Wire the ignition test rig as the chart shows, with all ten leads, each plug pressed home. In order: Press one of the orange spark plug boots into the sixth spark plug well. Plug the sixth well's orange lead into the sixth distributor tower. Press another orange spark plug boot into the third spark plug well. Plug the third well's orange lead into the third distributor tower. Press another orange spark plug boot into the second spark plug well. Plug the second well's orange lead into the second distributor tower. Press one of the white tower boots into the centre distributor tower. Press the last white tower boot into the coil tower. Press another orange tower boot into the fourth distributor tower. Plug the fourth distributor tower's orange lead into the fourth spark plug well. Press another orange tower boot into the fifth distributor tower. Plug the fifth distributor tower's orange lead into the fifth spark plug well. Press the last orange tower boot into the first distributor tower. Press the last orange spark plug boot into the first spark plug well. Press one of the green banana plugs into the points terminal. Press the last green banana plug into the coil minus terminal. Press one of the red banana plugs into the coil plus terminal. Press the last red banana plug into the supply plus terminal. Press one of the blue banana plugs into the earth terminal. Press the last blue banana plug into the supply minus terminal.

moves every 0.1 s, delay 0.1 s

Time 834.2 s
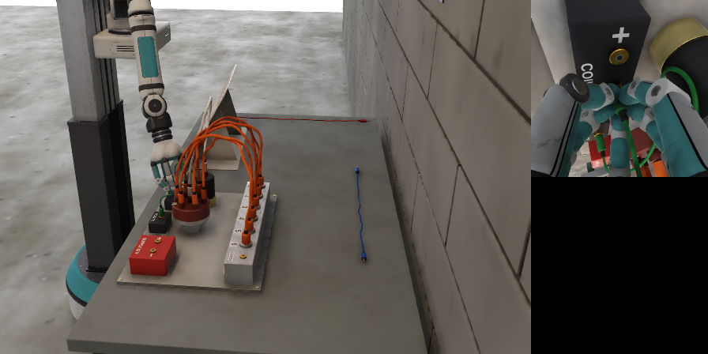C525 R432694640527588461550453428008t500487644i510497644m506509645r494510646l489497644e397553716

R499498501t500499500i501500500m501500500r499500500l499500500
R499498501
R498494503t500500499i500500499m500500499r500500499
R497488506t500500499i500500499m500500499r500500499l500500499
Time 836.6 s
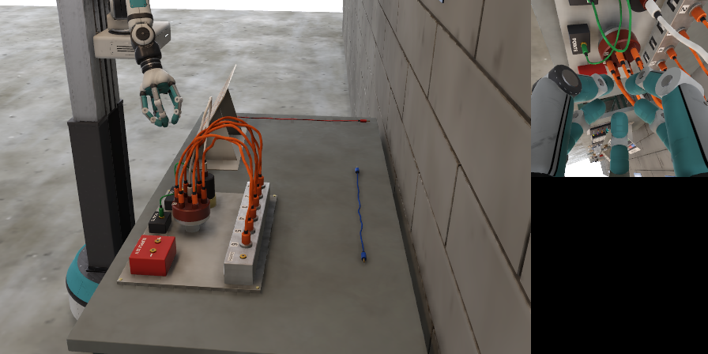C525 R427636647532579447547439437030t500477646i521493646m514519647r486519647l479493647e386511745

R500450500493500497500
R500450500493500498500
R501449500492500497500
R501450501492500497500
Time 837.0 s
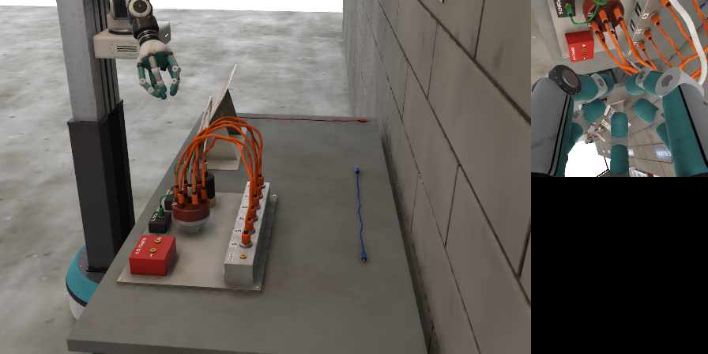C525 R428614646535571439545430444030t500477646i521493646m514519647r486519647l479493647e382503757

R500453500492500497500
R500459500493500498500
R500475500496500499500
hold
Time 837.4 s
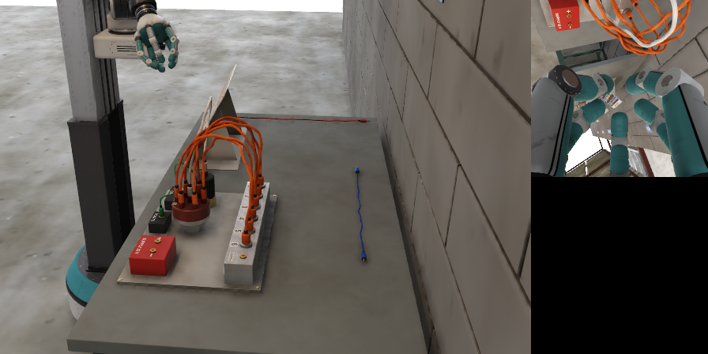C525 R428598646537564433542424451030t500477646i521493646m514519647r486519647l479493647e379498767

R500499500
hold
hold
B501499500
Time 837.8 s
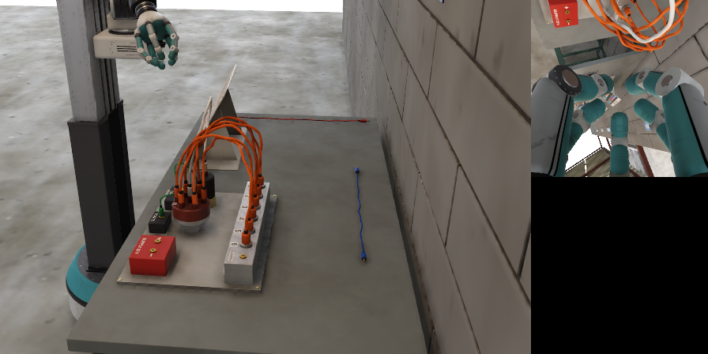C525 R428598646537564433543424451030t500477646i521493646m514519647r486519647l479493647e379498767

B506495500
B516486500
B527477500
B536469500
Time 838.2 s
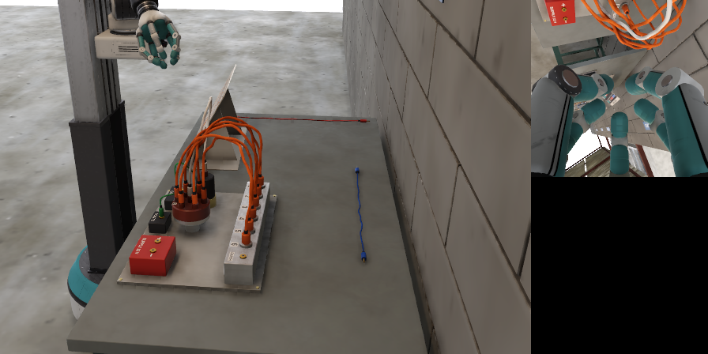C525 R433597641537564432542424451030t500477646i521493646m514519647r486519647l479493647e385498761

B542464500
B545461500
B544463500
B540467501
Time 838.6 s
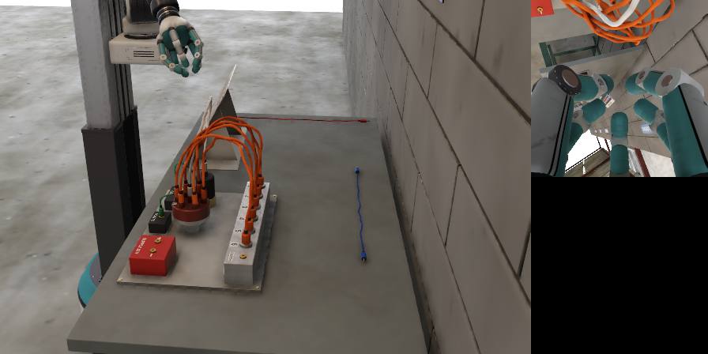C525 R449598624537564433543424451030t500477646i521493646m514519647r486519647l479493647e398498748

B532473501
B522480500
B511490500
hold
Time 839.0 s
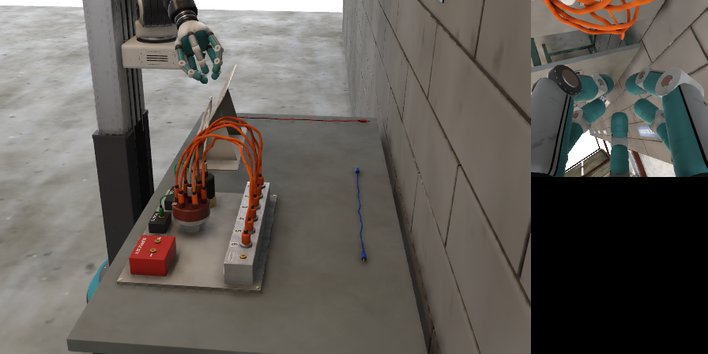C525 R461598612537564433543424451030t500477646i521493646m514519647r486519647l479493647e411498734

hold
hold
hold
hold
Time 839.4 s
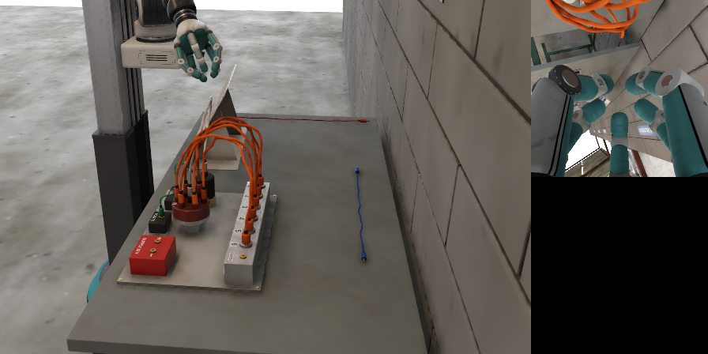C525 R460598614537564433543424451030t500477646i521493646m514519647r486519647l479493647e411498734

hold
hold
hold
R513499511501498499500
R528498521502496498500
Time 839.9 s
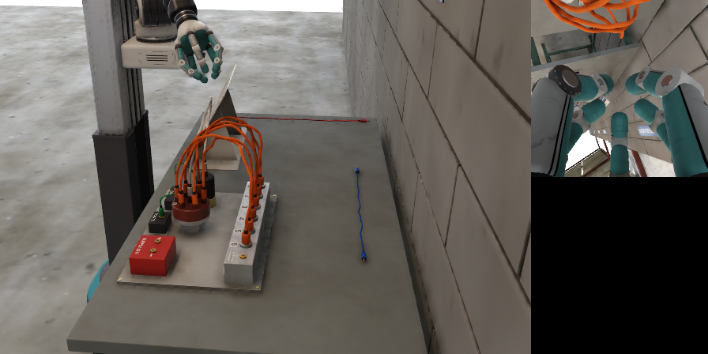C525 R461598613537564433543424451030t500477646i521493646m514519647r486519647l479493647e411498734

R538498529502495497500
R541499533503494497500
R542499535504493497500
R540499535504493497500
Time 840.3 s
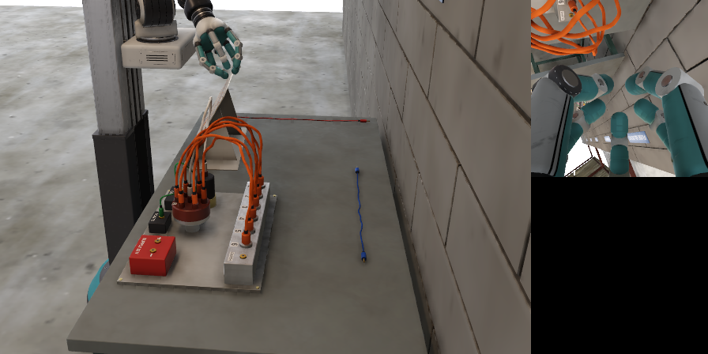C525 R475598624544565438543424451030t500477646i521493646m514519647r486519647l479493647e413497738

R538500537504493497500
R537500538504493497500
R536499539504492497500
R535499541504492497500
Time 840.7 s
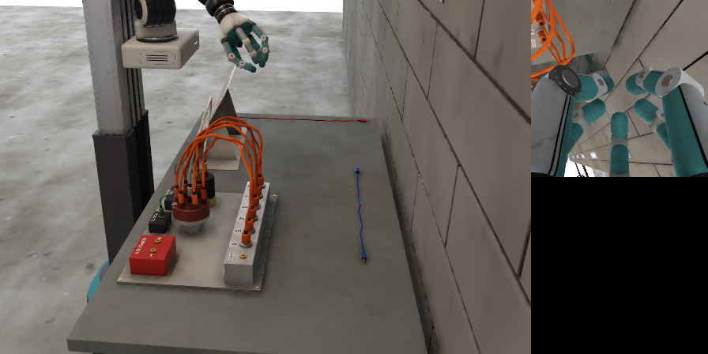C525 R493597640552566446545425451030t500477646i521493646m514519647r486519647l479493647e415496743

R534499542504493497500
R532499543504493497500
R530499544504492498500
R529499545504492498500
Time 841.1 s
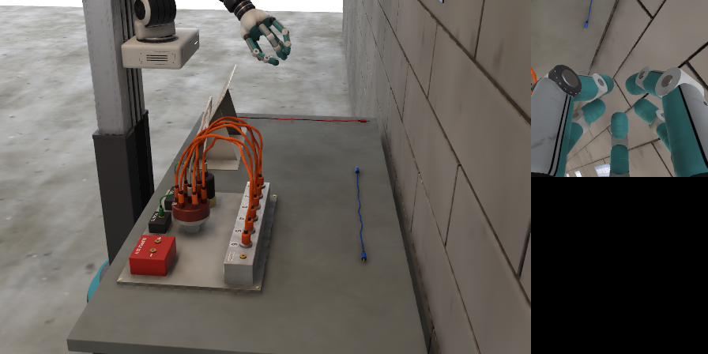C525 R510597661561567457548426452030t500477646i521493646m514519647r486519647l479493647e415495748

R527499546504493498500
R525499546505493499500
R524499547505492499500
R523499548505492499500
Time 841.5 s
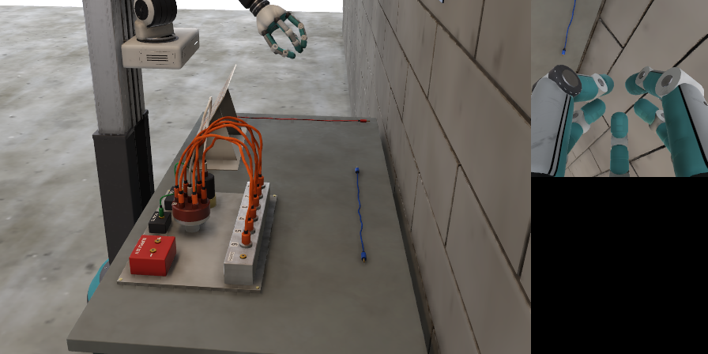C525 R522597681566568468551428453030t500477646i521493646m514519647r486519647l479493647e415495752

R521499549504492499500
R519499549504492499500
R517499550505492499500
R515499551505492499500
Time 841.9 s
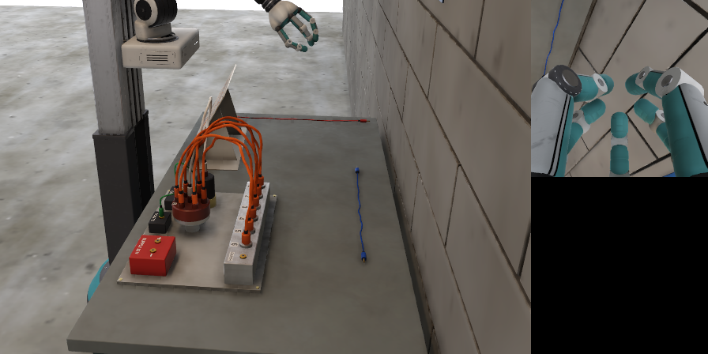C525 R531597703569569480556431455030t500477646i521493646m514519647r486519647l479493647e415494755

R514499551504492499500
R512499551504492500500
R510498552505492500500
R509498552505492500500
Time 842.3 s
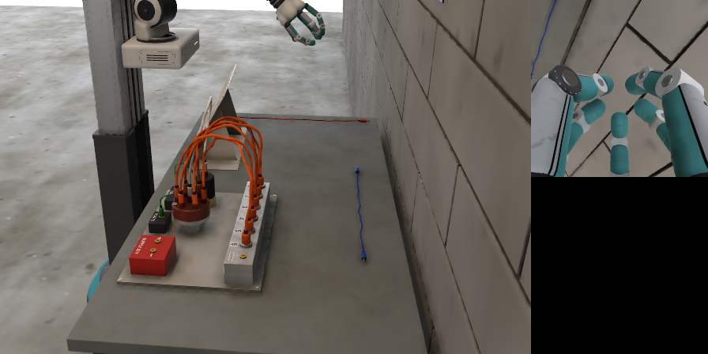C525 R537598726571570492561433457030t500477646i521493646m514519647r486519647l479493647e414494758

R507498552505492501500
R505499552504492501500
R503499553504492501500
R502499553505492501500
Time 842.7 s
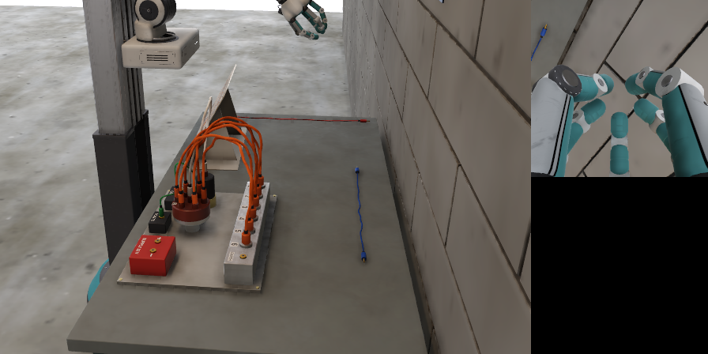C525 R540598750571571504566436460030t500477646i521493646m514519647r486519647l479493647e414494760

R500499553505492501500
R498499552504492501500
R496500552504492502500
R494500553504492502500
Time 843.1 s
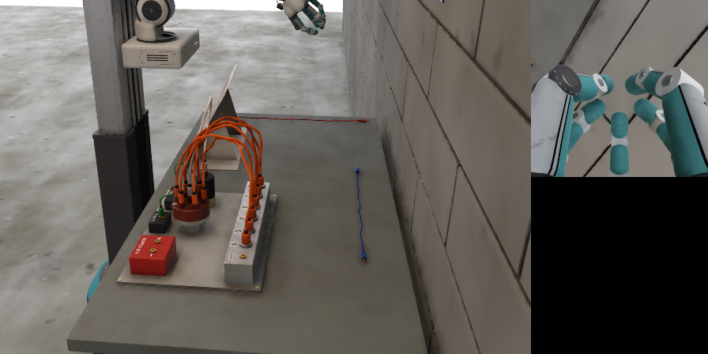C525 R540598773568571516571440464030t500477646i521493646m514519647r486519647l479493647e415494762

R493501553504492502500
R491502552504492503500
R489503551504493503500
R487503551504493503500
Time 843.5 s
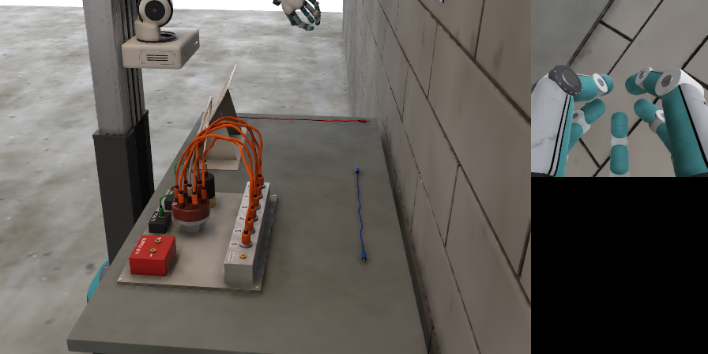C525 R538599794564573526577444469030t500477646i521493646m514519647r486519647l479493647e416494764

R485504550504492503500
R483504549503492504500
R481505549503493504500
R480507549503493504500
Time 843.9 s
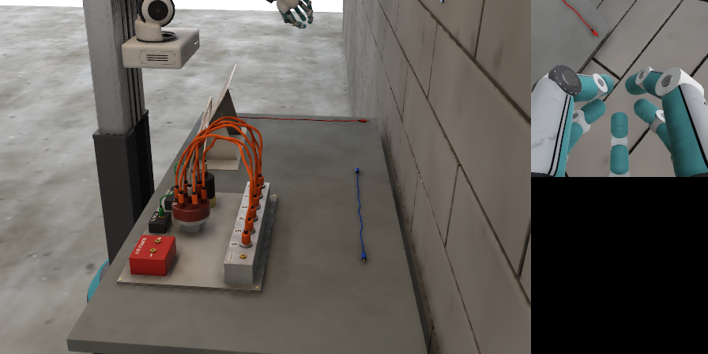C525 R532602817557575535582449475030t500477646i521493646m514519647r486519647l479493647e418495767

R478509547502494505500
R476510546501494505500
R474512544501494506500
R473514543501494506500
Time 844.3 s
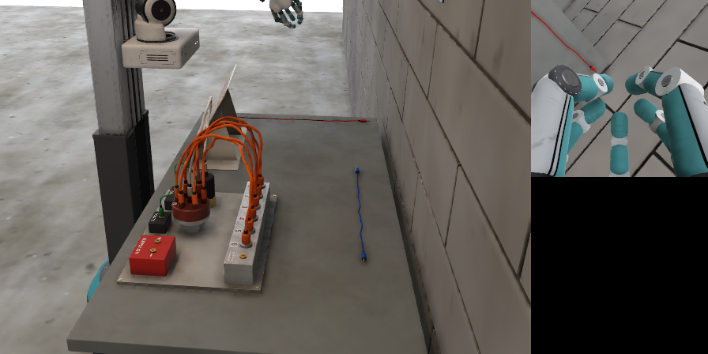C525 R521607840547578542588457482030t500477646i521493646m514519647r486519647l479493647e422496774

R471518541501494506500
R470520538500494507500
R468524534499495507500
R467528530498496508500
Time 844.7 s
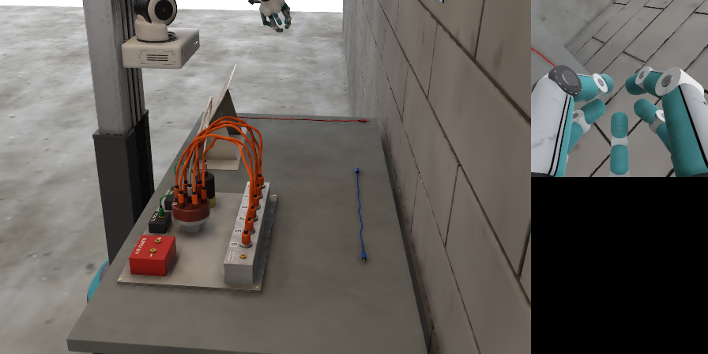C525 R510614856537581545593464489030t500477646i521493646m514519647r486519647l479493647e425498779

R466532524497497508500
R466535517496498508500
R466538509495499509500
R466540502494500509500
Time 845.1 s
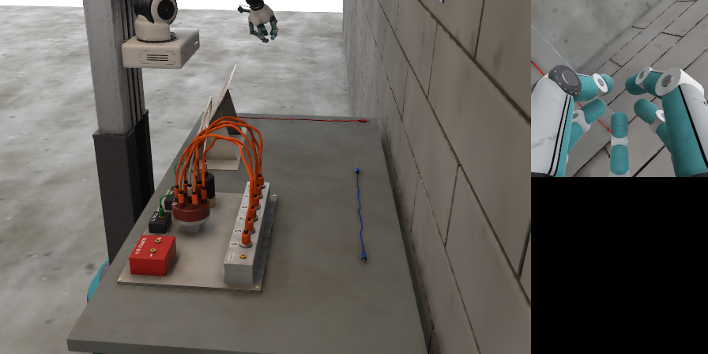C525 R495629867525587542597475495030t500477646i521493646m514519647r486519647l479493647e429502789

R467541496494500509500
R467541492493501509500
R467540489492501508500
R467540488492501508500
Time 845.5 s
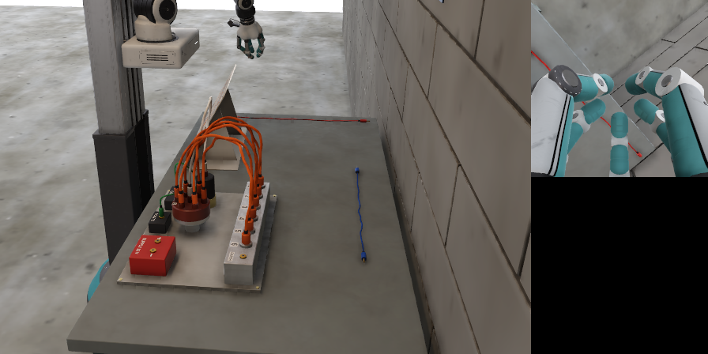C525 R479649866512594532599489495030t500477646i521493646m514519647r486519647l479493647e434509800

R468540486492501508500
R470537485492501507500
R481523490495501504500
R493507496
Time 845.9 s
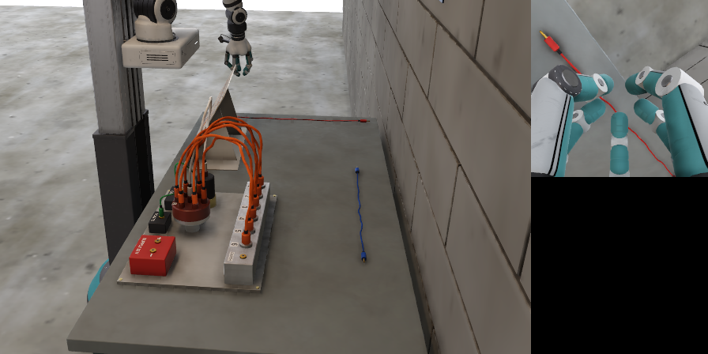C525 R467665861503598521600498495030t500477646i521493646m514519647r486519647l479493647e436514808

hold
hold
hold
hold
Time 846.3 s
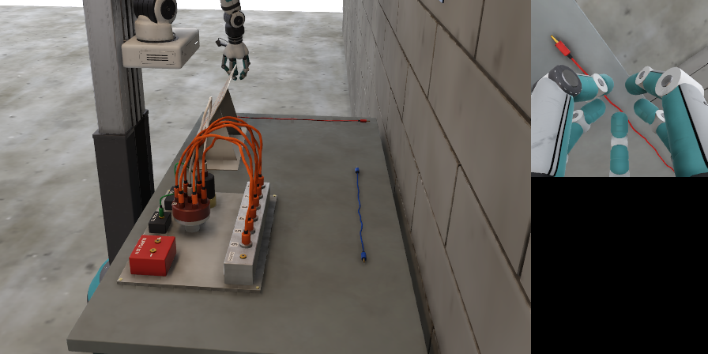C525 R465667860502598520600499494030t500477646i521493646m513519647r486519647l479493647e436515809

hold
R500500498
hold
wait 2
R486516492496500503500
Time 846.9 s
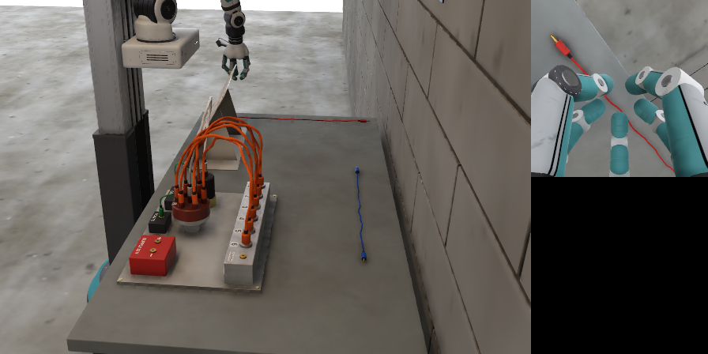C525 R466667860502598520600499494030t500477646i521493646m513519647r486519647l479493647e437515809

R473533484492501506500
R468540480490501506500
R470538480490501506500
R477537483492501505500
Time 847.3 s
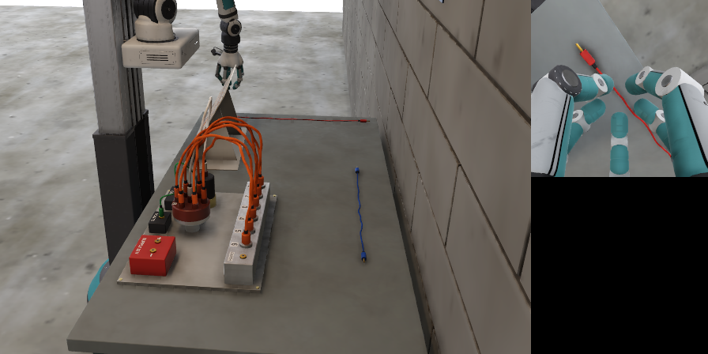C525 R455680853495600508600506493030t500477646i521493646m513519647r486519647l479493647e439524818

R486534488494500503500
R494520494497500502500
R498506498
hold
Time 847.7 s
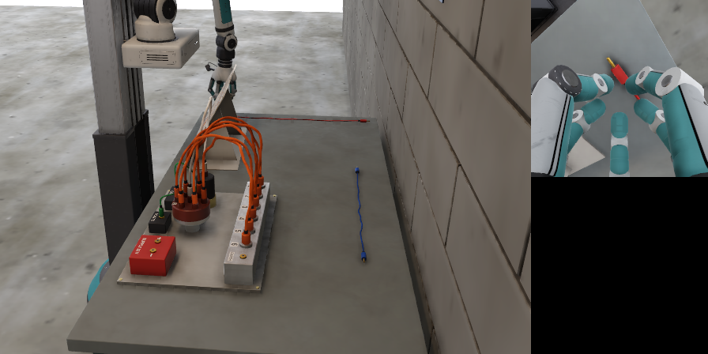C525 R450692849490600501599510492030t500477646i521493646m513519647r486519647l479493647e441532824

hold
hold
R498514499500501500500
R497527499500503500500
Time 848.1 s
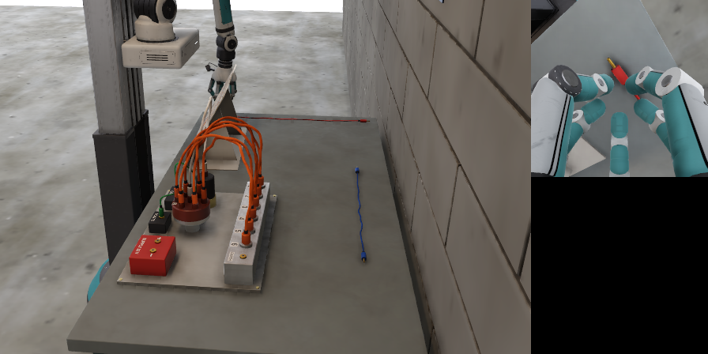C525 R450692849490600501599510492030t500477646i521493646m513519647r486519647l479493647e441532824

R498529499
R498522499
R499515499500500499500
R499509499
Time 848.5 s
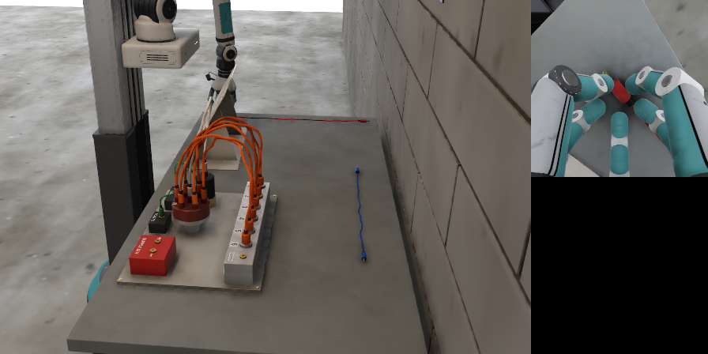C525 R449703849490599501599510489030t500477646i521493646m513519647r486519647l479493647e444541829

R499506499
R499504499
R500502499
R500502499t500501500i499500500m499498500r501498500l502501500
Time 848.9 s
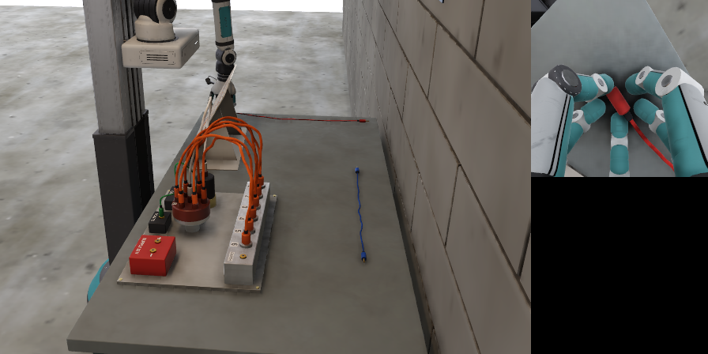C525 R449706849491600501599509489030t500477646i521493646m513518647r486518647l479493647e444544830

R499502499t500504500i496501500m497496500r503496500l505502500
R498502499500500501500m497496500r503496500
R499502498501500506500t500505500i495501500m497496500r503496500l505501500
R502502498501500511500t500505500i495501500m500499500r501500500l505501500
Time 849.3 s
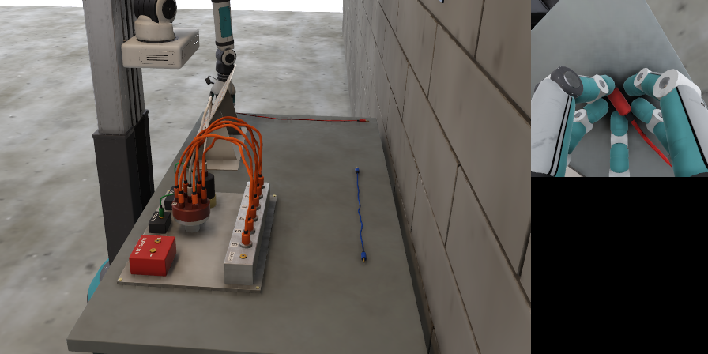C525 R449706849489599501599511489024t500479647i518494647m511516647r488516647l483495647e445545830

R503502498502500516500t500500499i495501500l505502500
R503502498502500519500t500500499i495502500m500501500r500501500l505502500
R504501498502500520500i495502500
R504501498502500520500i495502500l501500499
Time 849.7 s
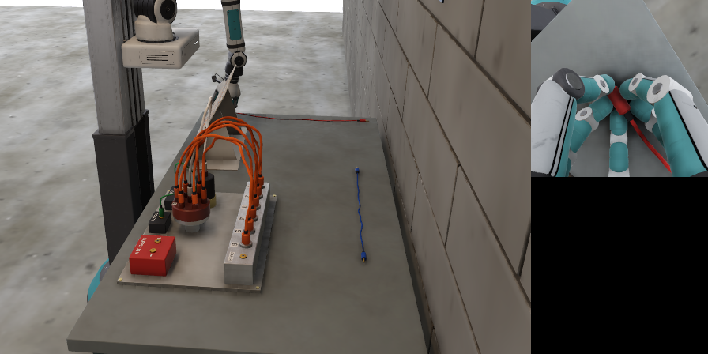C525 R450706849470595503595530489022t500478647i514495647m511514646r489514646l486495648e453548826

R503501498503500518500t500505498i495502497m497498499r503498499l507503496
R503501498502500516500t500513494i484505489m491489493r509489493l518506489
R501501498501500510500t500519489i475508480m485481485r515481485l528509480
Rt500518488i472509477m483479481r517479481l530510476
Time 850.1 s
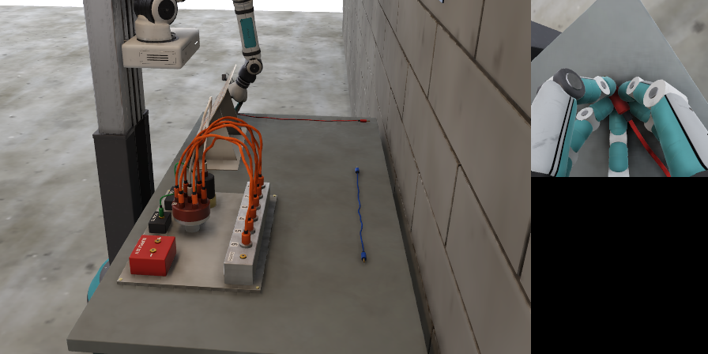C525 R451706849446584505584554491017t500482646i511496647m511512645r489512645l488496647e462556822

Rt500513491m483481482r517481482l530510476
Rt500513492m483482483
Rt500511494i474509479l530509476
Rm483483484
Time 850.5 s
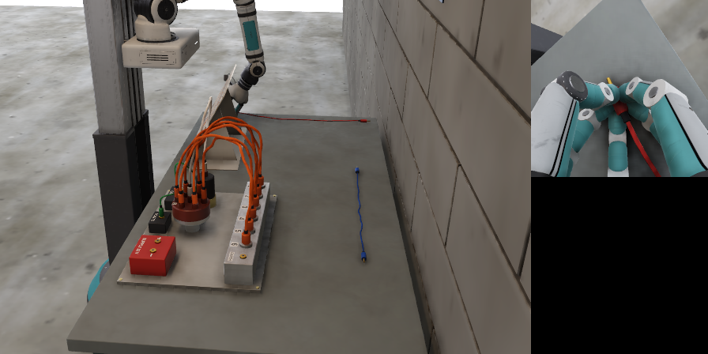C525 R451706849443582506582557491011t500487643i510496646m510509644r490510644l488497647e463558822

R499498500i474510479
R499495500i473510478l531509475
R499491499t500510494i474510479
R499486498
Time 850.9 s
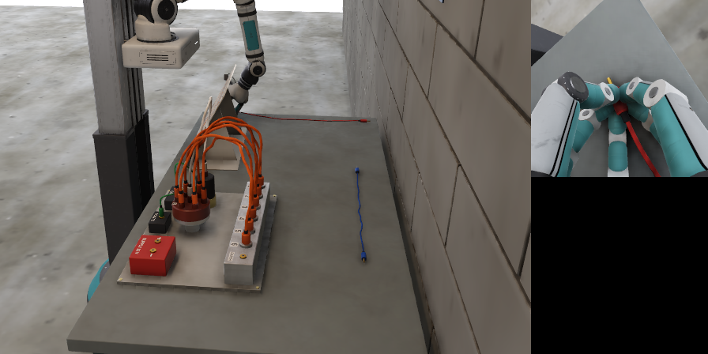C525 R451705849443582506582557491011t500487643i510496646m510509644r490510644l488497647e463557822

R499481499
R499475500i473510478m482484484r518483483
R499474499
R499482499
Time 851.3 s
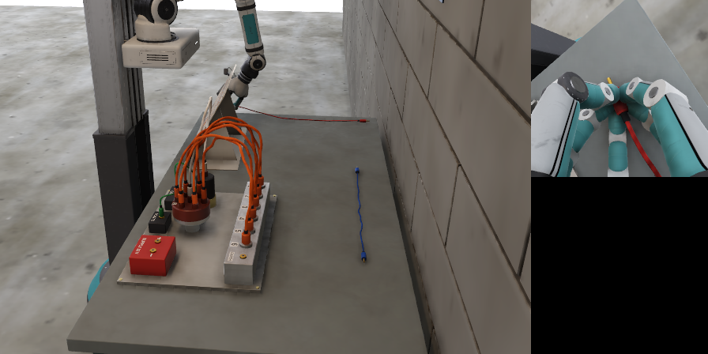C525 R451698849444582506582557491011t500487643i510496646m510509644r490510644l488497647e461550820

hold
hold
hold
hold
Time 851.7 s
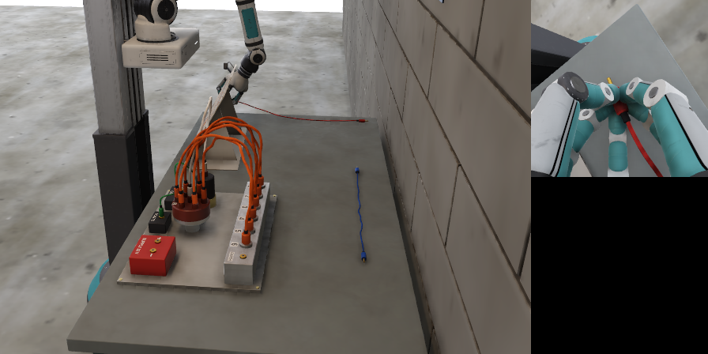C525 R451693849443582506582557491011t500487643i510496646m509509644r490510644l488497647e460547819

Rt500509495i474511478m481484483r519483483l532509474
hold
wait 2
R503483498502500499500
R508465498504499497500
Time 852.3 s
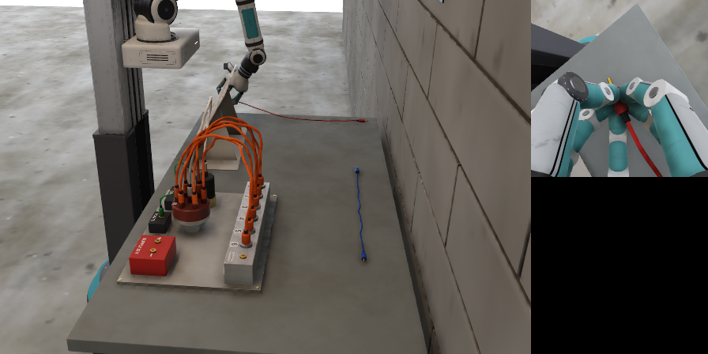C525 R452691849444582506582557491011t500487643i510497646m509510644r490510644l489497647e460545818

R516455497506498495500
R521453496507497495500t500508495m480484483r519483482
R525451496508496494500
R526451497508496493500
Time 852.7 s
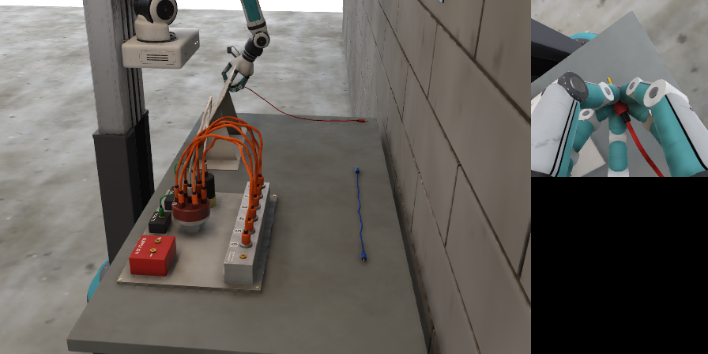C525 R459674848449585512586551499011t500487643i510497646m509510644r490510644l489497647e457532811

R527452497508496492500
R527453496507495492500
R527453496507495491500t500507496r520483482
R526453496507495490500
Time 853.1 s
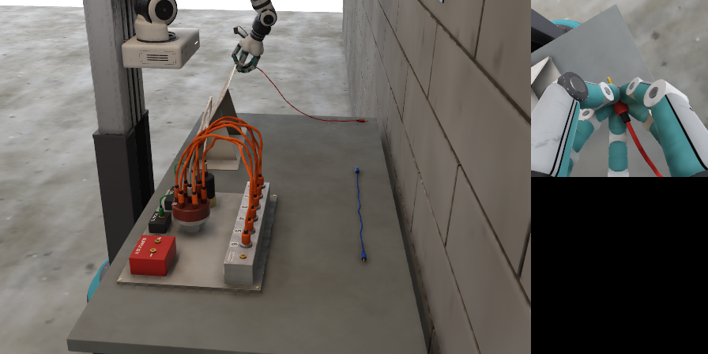C525 R472654847459589519591540510011t500487643i510497646m509510644r490510644l489497647e450517799

R526452496507496490500
R527452496507495489500i474511478m479484482l532509473
R527453496506495489500t500507497r521483481
R527453497506495489500t500506497
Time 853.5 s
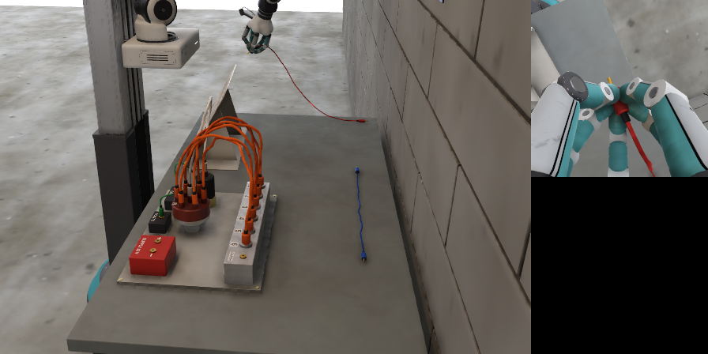C525 R484633846472592527595523520011t500487643i510497646m509510644r490510644l489497647e441507788

R527453497505495488500
R527453496505495488500l533509472
R527453495505495488500
R527453493504495488500
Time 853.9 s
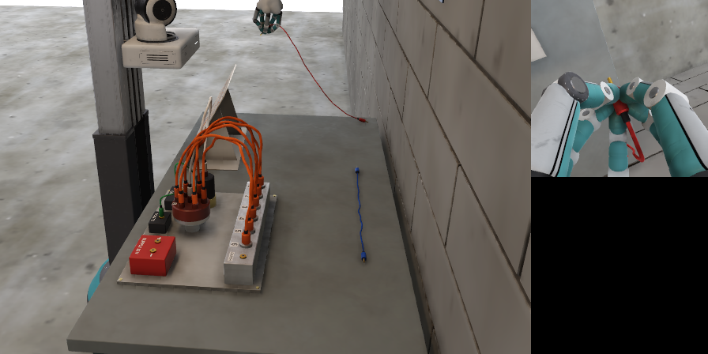C525 R499611845487593534596503530011t500487644i510497646m509510644r491510644l489496647e431500779

R526453491503496487500
R525453489503496487500
R524454486502497488500
R524455482501497488500
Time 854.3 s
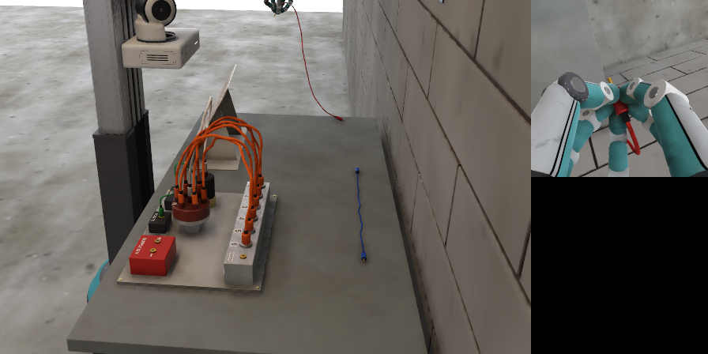C525 R509593841501593537593486535011t500487644i510497646m509510644r491510644l489496647e426497774

R524456479501498488500
R523456475500499489500
R520459470499500490500
R517462466499500490500t500505497r522483480
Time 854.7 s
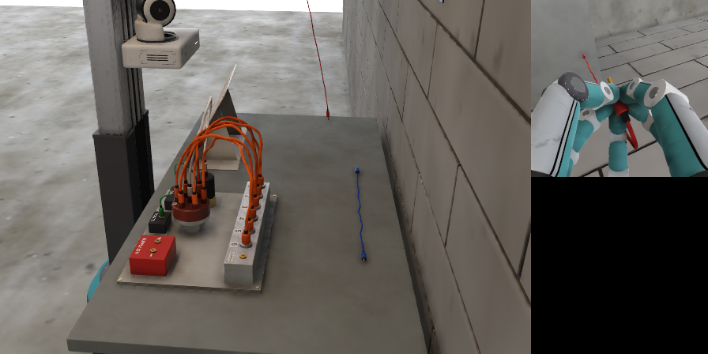C525 R521572830517591537588469537011t500487644i510497646m509510644r491510644l489496647e418495768

R515465461498501490500
R512468457497502491500t500505498m478485482
R509473453496503492500i475511479l533510471
R506477450496503494500
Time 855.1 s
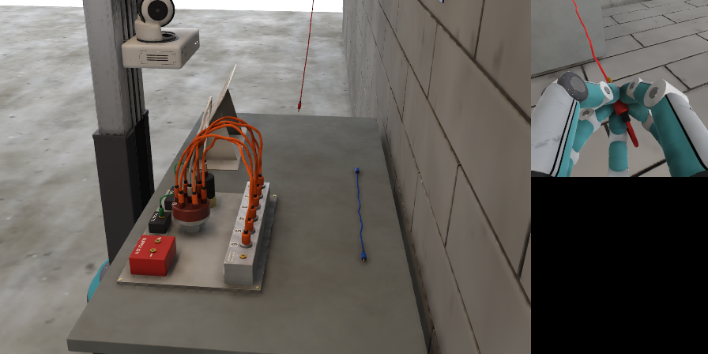C525 R528559812530589534584459536011t500487644i510497646m509510644r491510644l489496647e411494764

R503482448495504495500i474512478r522484481
R501486447494504496500i473512478m478486483
R498490446494504497500
R496493445494505498500t500504498i474511478m479486483
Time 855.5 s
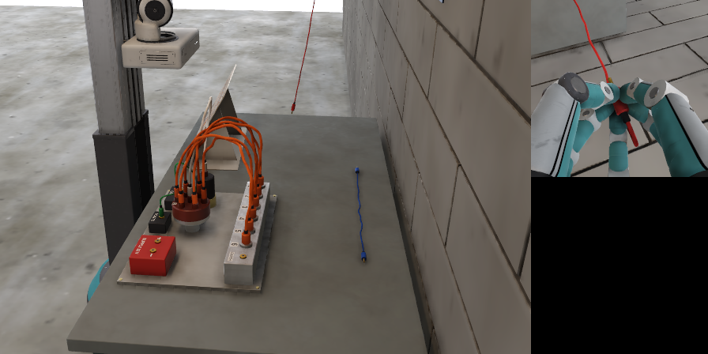C525 R529553792536589527583456535011t500487644i511497646m509510644r491510644l489497646e406493763

R494496445494505499500
R492499445494505500500
R491501446494506501500m478485482l534509470
R491502446494506502500
